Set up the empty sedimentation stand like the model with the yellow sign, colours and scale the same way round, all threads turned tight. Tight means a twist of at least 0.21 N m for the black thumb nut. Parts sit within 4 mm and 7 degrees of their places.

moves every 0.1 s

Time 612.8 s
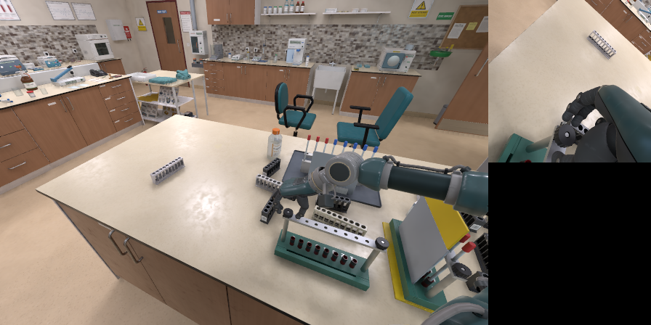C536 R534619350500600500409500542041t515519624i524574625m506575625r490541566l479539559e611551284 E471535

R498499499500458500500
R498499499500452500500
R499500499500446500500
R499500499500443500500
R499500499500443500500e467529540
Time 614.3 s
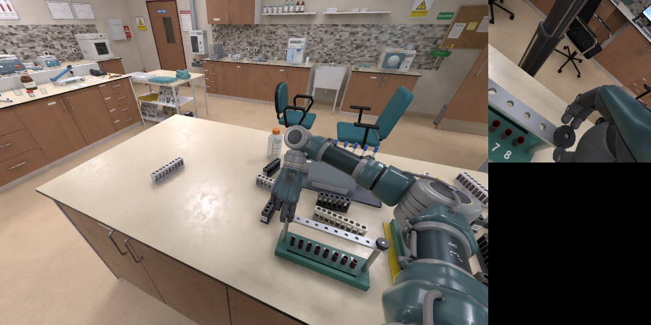C536 R533619350500600500463500407028t515525624i524568625m506569625r490541566l479539559e590574312 E471535

R501499497501502500500t500501500i499500500m501500500
Rt500507497i499500499m500500499r500500498l500500499
R500500498500501500500t502516495i499496498m500497498r500500497l500500497
Rt502518494i499494498l501500497
R499499497500503500500t503518494i499493498m500494498r500500497
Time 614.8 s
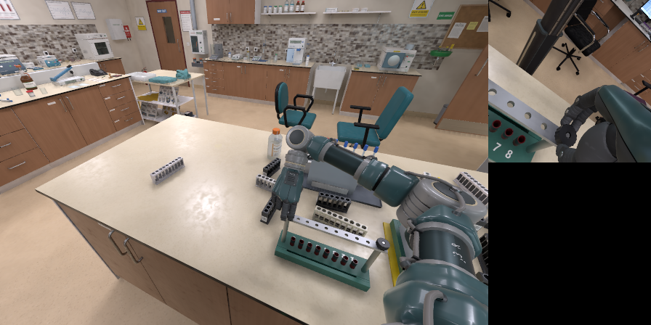C536 R534619350500600500461500408020t514530624i523565624m506565624r490541563l479540557e590573311 E471535

R499499496500510500500t503519493i499492497m500494497r500500497l501501498
R499499497500518500500t504520493i499491497m500493497l500500498
R499498497500534500500t504523492i499489497m499492497r500500497l500500498
R499498497500548500500l500500498
R499498497500555500500r500501497l500501498
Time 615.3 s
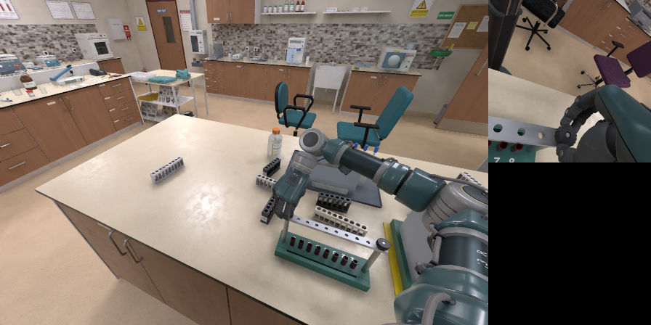C536 R533620349501600500423500436019t514530623i523564624m506564623r490541560l479540554e599569303 E471535

R498498498501556500500l500501498
R498498498501557501500
R498498499501555501500r500501498l500501498
R498498499501548501500
R499499499501541501500e507481481
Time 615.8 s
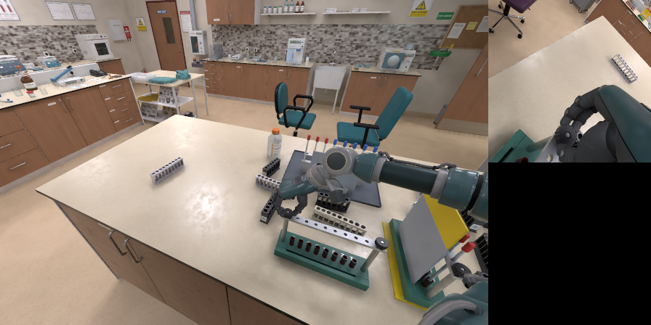C536 R533620350501600500404501529019t513530623i524564624m505564624r490542557l478541551e610552287 E471535

R499499499501537501500
R499499499501534500500
R499499499500533500500
R499499499500533500500
R499499500501530500500e499506502
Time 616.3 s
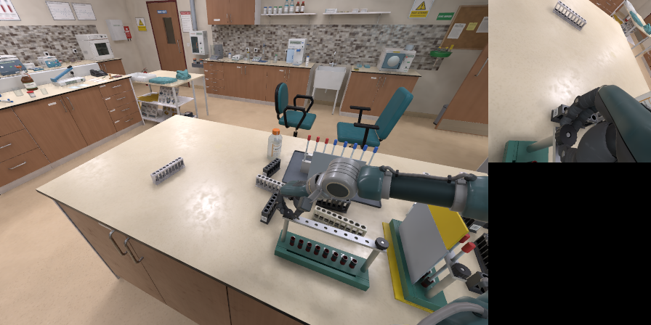C536 R533620349500600499439501579019t511531623i524564624m506565624r490542556l478542551e611548282 E471535

R499499500501524500500t509522493m500490497r500501499
R500498500501518500500
R499500499500500500500
Rt512523492
hold
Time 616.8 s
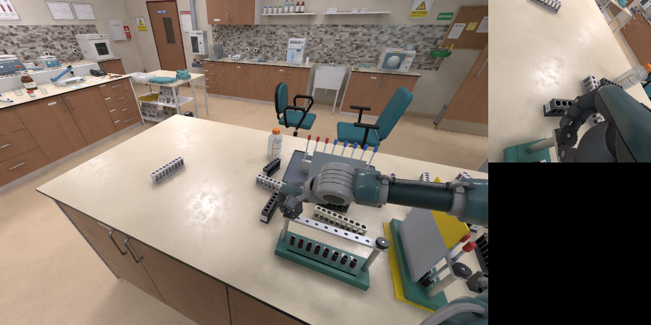C536 R533619349500600500454500589019t512530623i524563624m506565625r490543556l478542551e611549283 E471535

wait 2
Rt508521493m500490496
R500499499500500500500t504510497i499496499m500495498
Rt499500500i500501500m499500500
R499498499500499500500t500499500m500501500
Rt500499500i500502500m500502500
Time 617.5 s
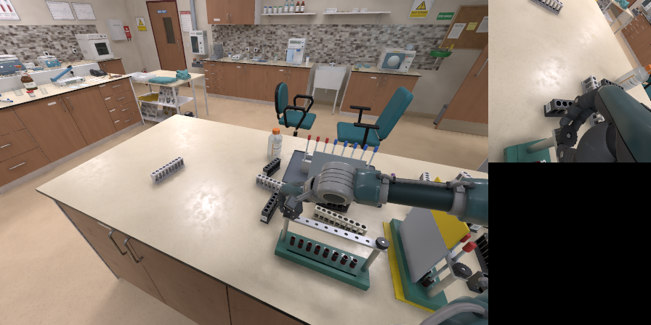C536 R533619349500600500453500588022t513528624i524564624m506566625r490543556l478542551e611549283 E471535

R500499498500499500500t500499500i500502500m500502500
R499499498500498500500t500497500i500503500m500503500
R499499498500496500500t501490500i500509500m500507500r500499502l500499501
R499499499500493500500t501491500r500498506l501498506
R499500499500484500500i500506501r500499504l500499504
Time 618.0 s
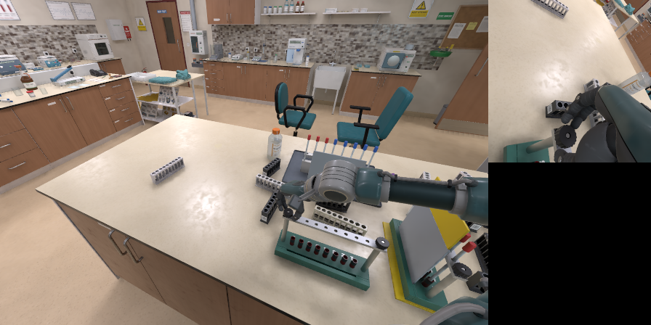C536 R533619349500600500447500585037t514520624i524572625m506573625r490542558l478541552e611548282 E471535

R499500499500477500500t501498501m500502501r500499507l500499503
R499499499500483500500i500501501l501498503
Rt501500500r500499505l501498503
hold
R499499498l500500501
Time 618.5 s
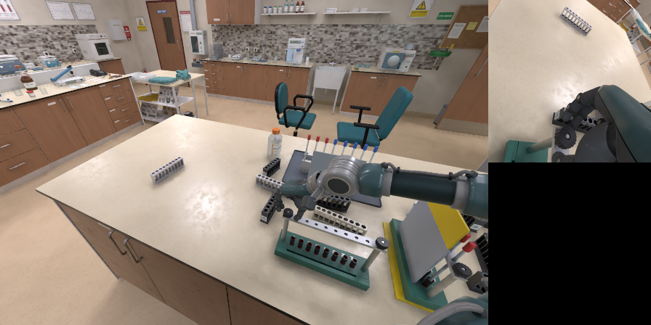C536 R533619349500600500430500571041t515519624i524575626m506575626r490540566l479538558e611547282 E471535

Rt500503500i499496500m500497500l500501502
Rt500505501i499494500m500494500
R499500499500501500500i500494500
R499500499500502500500t500504500i500494500m500494500
Rt500506500i500494500m500494500
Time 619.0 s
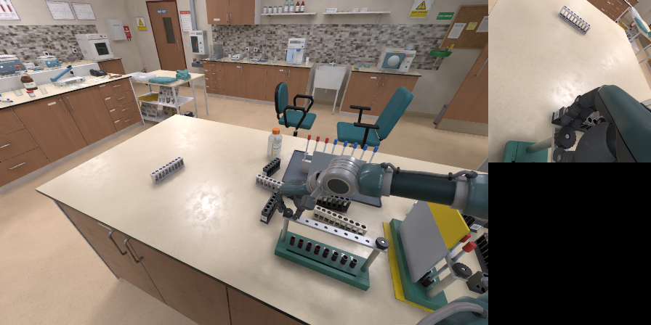C536 R533619350500600500431500572029t515524625i524567626m506568626r490540566l479539560e611547282 E471535

R499499498500501500500t500506500i500494500m500494500
R500499498500501500500t500505500i500494500m500494500
R500499498501502500500t500501500m500494500
R499500498t501512497i499493498m500495498r500500499l500500499
R499500498500501499500t502523492i498489496m500490495r500500497l501500497
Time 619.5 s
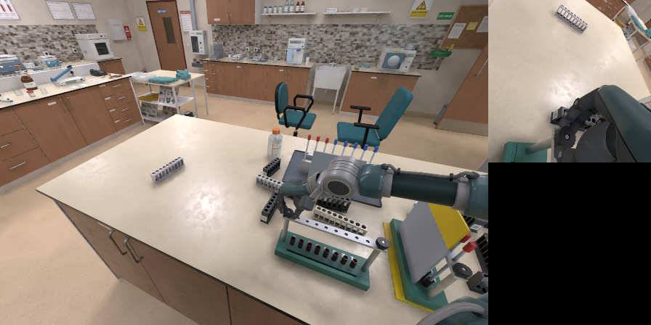C536 R533619350500600500433500574021t515527625i524562626m506563626r490540565l479539559e612547282 E471535

R500500498500502500500t503532487i497485494m499486492
R500500498500508500500r500500497
R500499499500514500500t503531488i498484494m499485493r500500497l501500497
R500499499500517500500
R501499500500518500500m500484493r500500497
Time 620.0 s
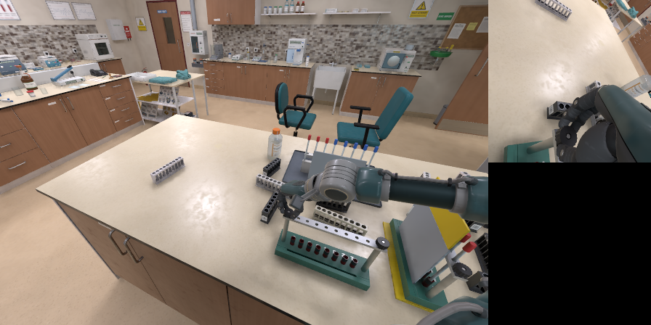C536 R533619349500600500449500586018t513530624i525561625m506564625r491540561l480539555e612548282 E471535

R501499500500518499500r500500497l500500498
R501499499501517499500
R502499499501511500500t509530488i496487495r500501498l500501498
R502499500500505500500
Rt512530488m499482492r499501498
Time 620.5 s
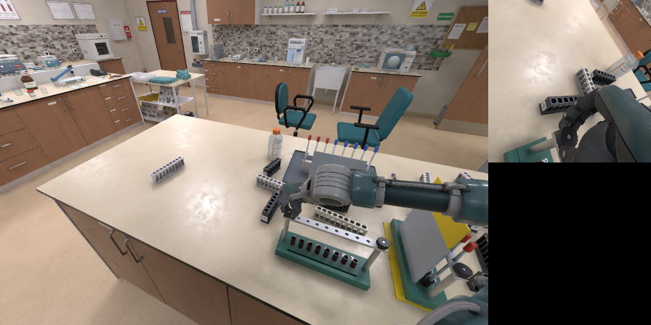C536 R533619349499600500466500594017t509530624i524560625m506565626r491541558l479540552e612550284 E471535

hold
Rt513530488r499501499l500501499
R502499499500502499500
R502499499500504499500
R503499499500511499500t512530488r500502499l500501499
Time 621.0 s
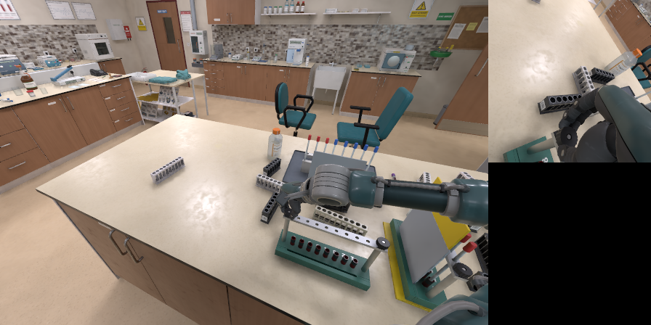C536 R533619349500600500470500595017t512530624i524560625m507565626r490541557l479541551e611550285 E471535

R503499499500516500500
R503499499501512500500
hold
R503499499500502499500
Rt512530488m498481491
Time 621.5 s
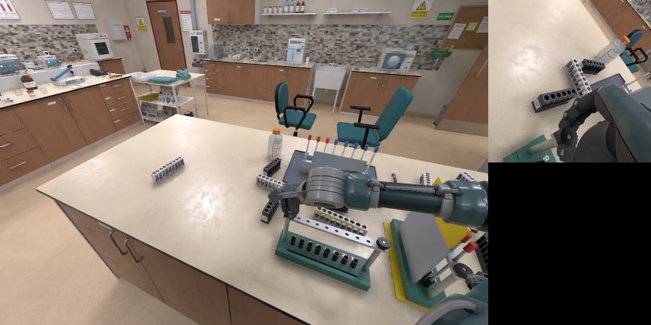C536 R533619349499600500482500598017t513530624i524560625m507565626r490543556l478542551e611552286 E471535

hold
hold
R503499499500502499500
R503499499500503499500
R503499499500504499500
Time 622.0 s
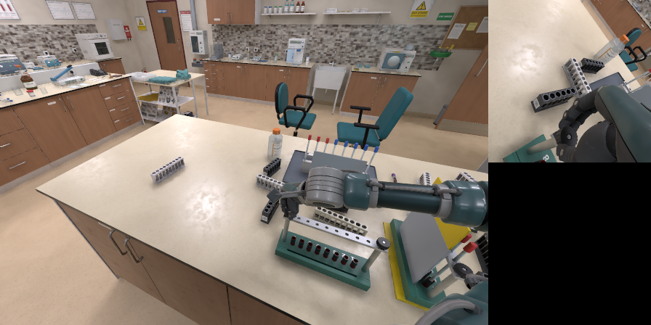C536 R533619349500600500484500599017t514530624i524560625m507565626r490543556l478542551e611553287 E471535

R503499499500505500500t512530488
R503499499500505500500
R503499499500503499500
hold
hold
R500499498500500500500
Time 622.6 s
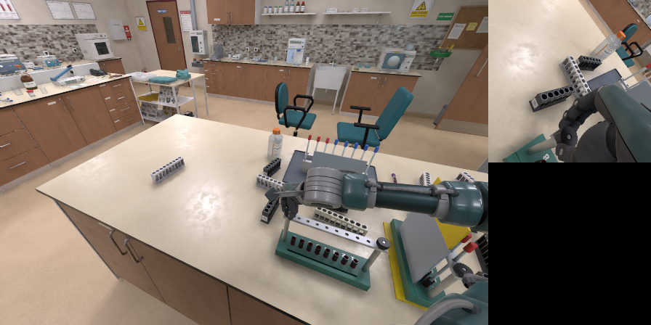C536 R533619350500600500487500599017t515530624i524560625m507565626r490543556l478542551e610553288 E471535

hold
hold
hold
R499499498500500500500
hold
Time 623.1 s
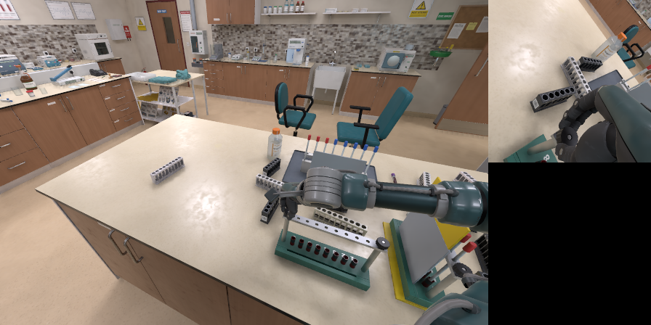C536 R532619349499600500486500599017t515530624i524560625m507564626r490543556l478542551e610554288 E471535

hold
hold
R499499498500500500500
hold
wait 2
R501499498500503499500t509524491i498490496m499484493
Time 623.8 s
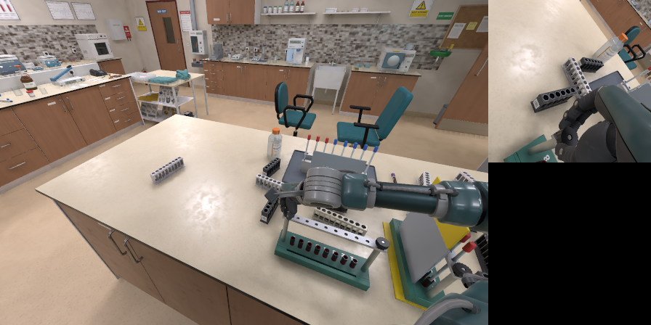C536 R532619349499600500485500599017t515530624i523559625m507564626r490543556l478542551e610554288 E471535

R503499499500505499500t504510498i499496499m499494498
R503499499t500499500i500501500m500501500
R503499498500503500500t500499500
R503499498500503500500t501499500i500502500m500501500
Rt501498500i500502500m500501500
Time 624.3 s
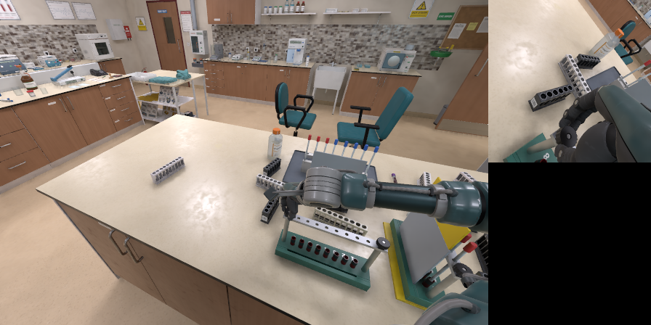C536 R533619349500600500490500600022t515528625i524562626m507567626r490543556l478542551e610554288 E471535

R501498499t500495499i499505499m500504499r500499501l500500501
R500496499t500492500i500511500m500509499r500498504l500498504
R500492498i499512499m500507499r500499503l501497504
R499489500t500496500i500508500m500503500r500499506l500499504
R499486511501502499500i500501500l500500502
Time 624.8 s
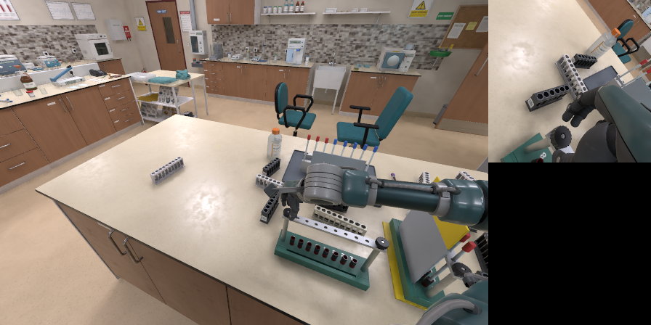C536 R533616350500600500491500600040t515520624i523575625m507575625r490541560l478539555e609554288 E471535

R500484525501504500500r500500502l500500502
R501482537502505500500r500500502
R502480544502506500500r500500502l501500502
R501480547502507500500
R501481547503507500500r500500502l500500502
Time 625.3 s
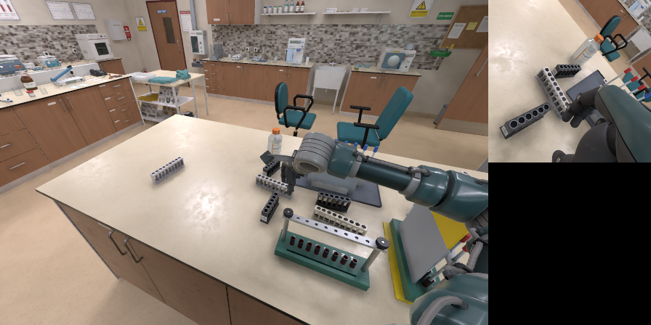C536 R534607370500600502501498600039t515520624i524574625m507574625r490541564l479540557e604563298 E471535

R501481547503506499500l500500502
R502481547503506499500r500499501
R502481547503507500500r500499501l501500501
R502482547503507500500e472509525
R502482547504506500500
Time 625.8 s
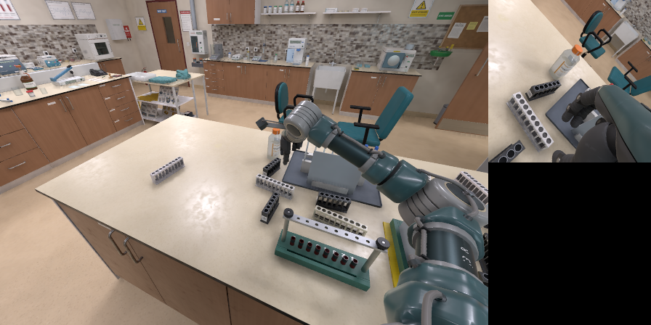C536 R535597397501600506512494599039t515520624i524574625m507574625r490540566l479539560e590573312 E471535

R502482545504506499500
R502485538503506499500
R501489528502504500500
R500493515502502500500
hold
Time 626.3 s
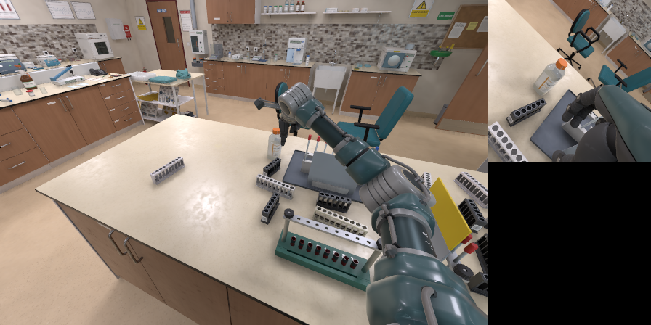C536 R536590415502600509520490598039t515520624i524574625m507574625r490540566l479539560e577573321 E471535

hold
hold
hold
hold
Re502495500
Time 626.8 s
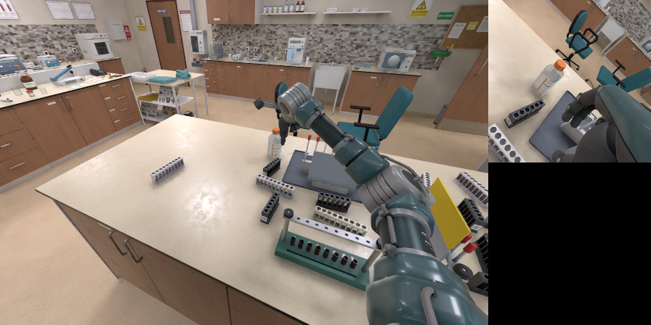C536 R536590415502599510520489597039t515520624i524574625m507574625r490540566l479539560e576573321 E471535

Re506488498
Re507483498
Re506483498
R499499498e505484498
Re504482499
